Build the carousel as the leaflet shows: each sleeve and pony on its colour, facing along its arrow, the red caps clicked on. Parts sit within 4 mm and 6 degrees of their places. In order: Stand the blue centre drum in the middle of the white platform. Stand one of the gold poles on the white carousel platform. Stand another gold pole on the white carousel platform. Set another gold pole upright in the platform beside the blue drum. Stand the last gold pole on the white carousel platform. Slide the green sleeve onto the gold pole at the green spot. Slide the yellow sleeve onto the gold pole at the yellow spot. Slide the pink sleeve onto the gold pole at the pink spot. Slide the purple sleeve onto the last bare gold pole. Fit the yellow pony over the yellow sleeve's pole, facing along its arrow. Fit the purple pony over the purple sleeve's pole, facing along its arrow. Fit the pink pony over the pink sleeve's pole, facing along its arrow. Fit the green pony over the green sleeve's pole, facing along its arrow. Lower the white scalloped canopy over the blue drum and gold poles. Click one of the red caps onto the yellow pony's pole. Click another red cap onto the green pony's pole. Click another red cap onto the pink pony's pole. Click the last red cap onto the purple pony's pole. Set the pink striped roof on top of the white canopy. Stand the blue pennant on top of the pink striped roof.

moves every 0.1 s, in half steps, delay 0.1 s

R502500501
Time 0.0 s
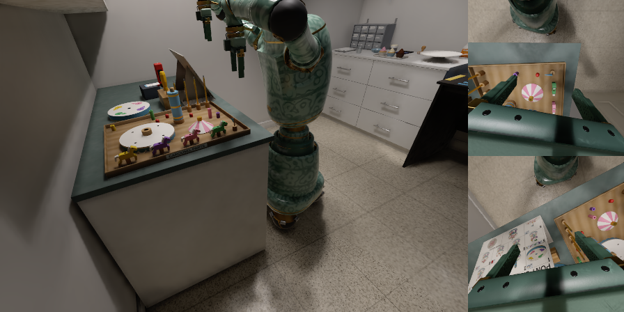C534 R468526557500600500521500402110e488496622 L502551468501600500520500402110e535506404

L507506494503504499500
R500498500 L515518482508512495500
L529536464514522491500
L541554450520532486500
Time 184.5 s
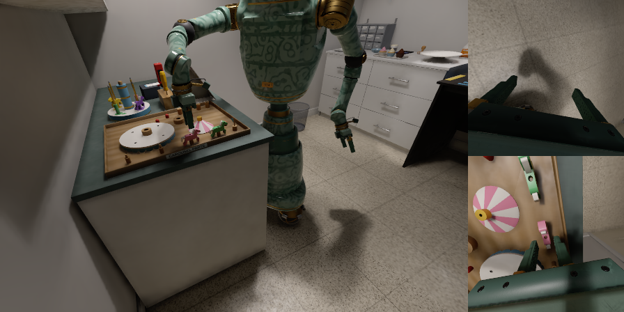C534 R454587432500600500546500411031e449513503 L659675509533589468489470405110e648554528

R502534504
R502550504
R502554504
R500538502
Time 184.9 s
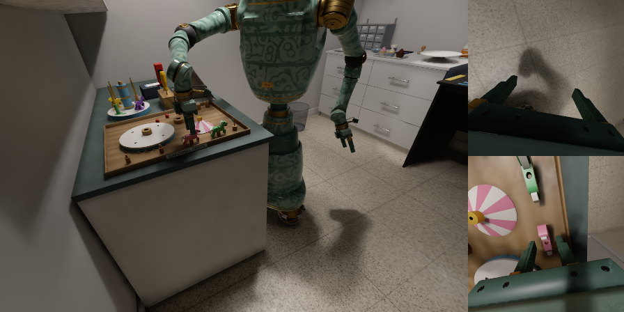C534 R454596433500600500546500411039e450519502 L659675509533589468489470405110e648554528

R500518500
hold
hold
hold
R500498502500500500494
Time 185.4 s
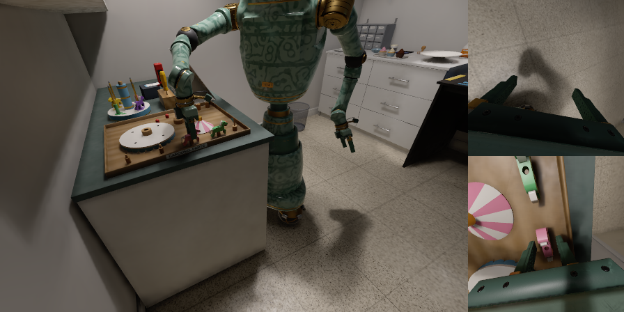C534 R455598433500600500546500411039e451520502 L659675509533589468489470405110e648554528

hold
hold
R500500500500500500494
hold
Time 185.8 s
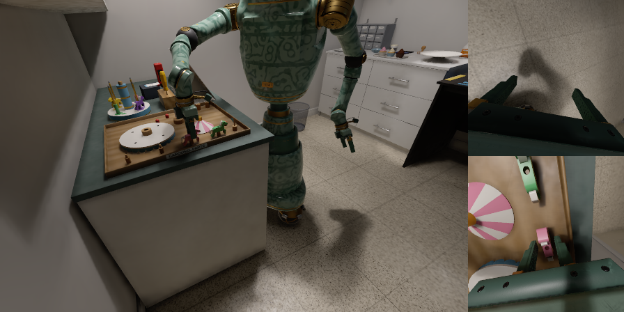C534 R454598433500600500546500411033e451520502 L659675509533589468489470405110e648554528

R502500500500500500494
hold
R500498500500500500494
hold
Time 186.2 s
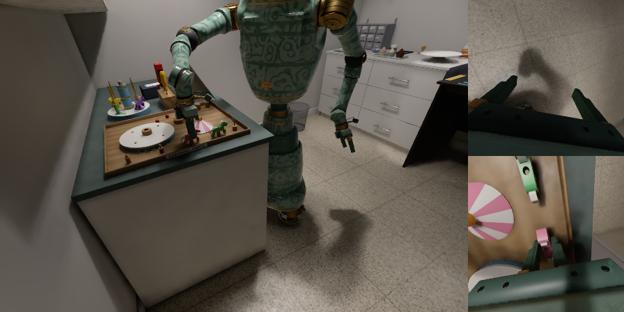C534 R455598433500600500546500411016e451520502 L659675509533589468489470405110e648554528

R500498500500500500494
hold
R500500500500500500494
R500488500
R500470500
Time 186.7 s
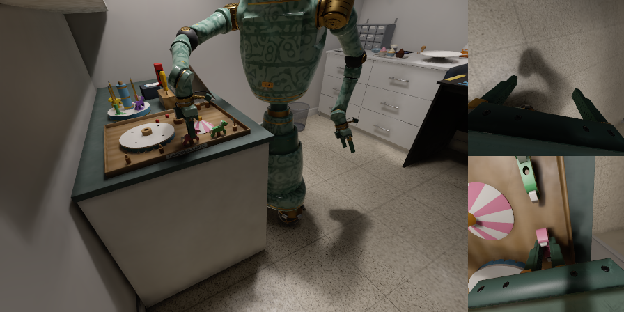C534 R454598433500600500546500411015e451520502 L659675509533589468489470405110e648554528

R492454513500506500500
R477450538500518500500
R458450563500534500500
R446452582500552500500
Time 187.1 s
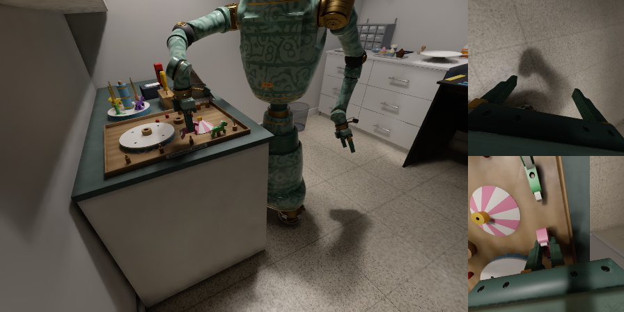C534 R451589438500600500538500408015e442513509 L659675509533589468489470405110e648554528

R441454590500564500500
R441460588502570498500
R442468582502570498500
R442474578502572500500
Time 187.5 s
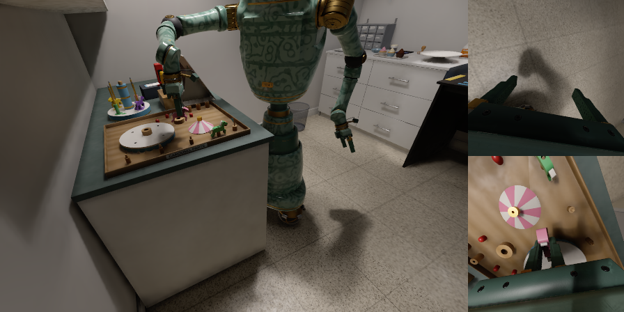C534 R441581453500600499501499400015e432508523 L659675509533589468489470405110e648554528

R447478572502572500500
R449480568502572500500
R452482565500572500500
R454482563500570500500
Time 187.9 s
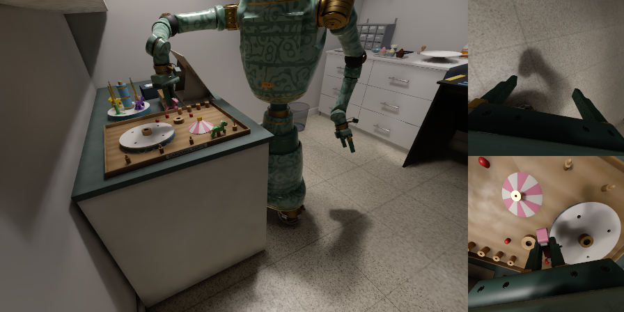C534 R430576468500600500451500413015e425506539 L659675509533589468489470405110e648554528

R456482561500570500500
R456482561502572500500
R457484559502572500500
R457484559502570500500
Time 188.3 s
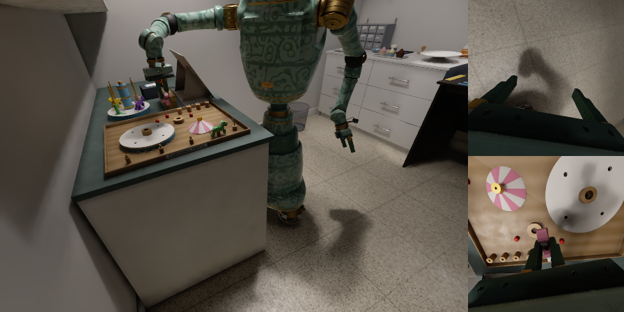C534 R420572481500600500414500449015e423506553 L659675509533589468489470405110e648554528

R457482557500570500500
R459482557500572500500
R459484557502570500500
R457484559502570500500
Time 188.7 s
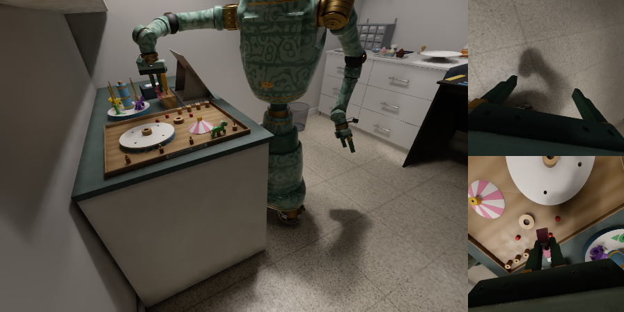C534 R411569493501600500400501497015e422505564 L659675509533589468489470405110e648554528

R455484559500570502500
R455484557500570502500
R455484557502572500500
R453484559502572500500
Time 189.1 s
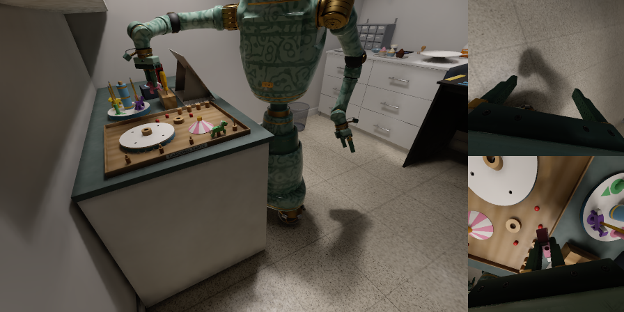C534 R401566505500600500412501547015e424505574 L659675509533589468489470405110e648554528

R451484559500570500500
R446482562500570500500
R444482562500570500500
R438480563500572500500
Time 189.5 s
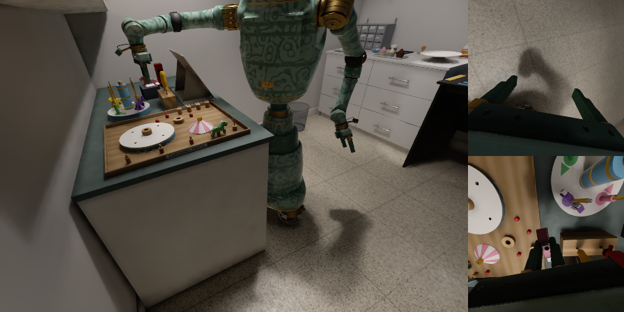C534 R389562519501600499452501588015e426505583 L659675509533589468489470405110e648554528

R434482567502570500500
R427480570502570502500
R421480571502566502500
R415478572500562502500
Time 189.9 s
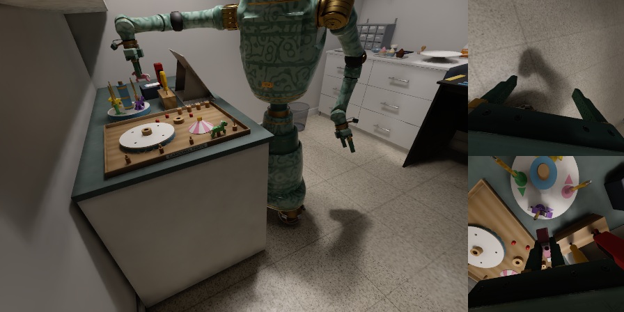C534 R375558533501600499501501600015e426504584 L659675509533589468489470405110e648554528

R422480563500550500500
R440484547502532502500
R463490526502518502500
R483494510
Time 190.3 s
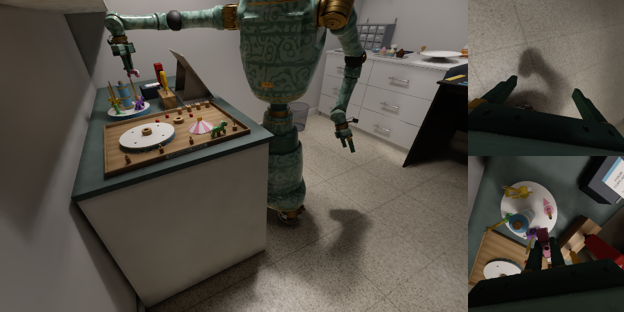C534 R361555544501600499533501595015e424503578 L659675509533589468489470405110e648554528

R496498502
hold
hold
R486502514
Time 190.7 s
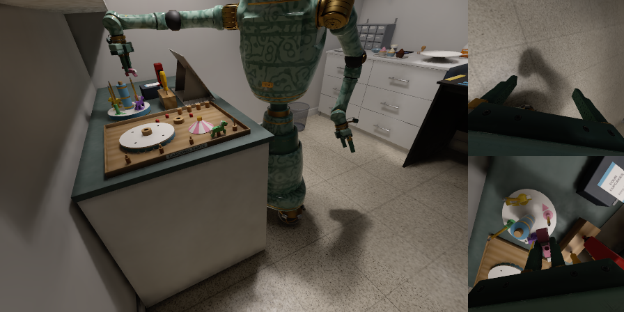C534 R359554545500600499534501594015e424503578 L659675509533589468489470405110e648554528

R473508527
R471518527
R479528520
R489524511
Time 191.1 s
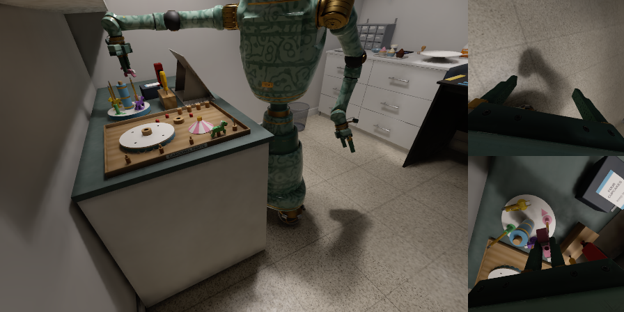C534 R355556549501600498534501594015e423503573 L659675509533589468489470405110e648554528

R496516503
R500514500
R502516500
hold
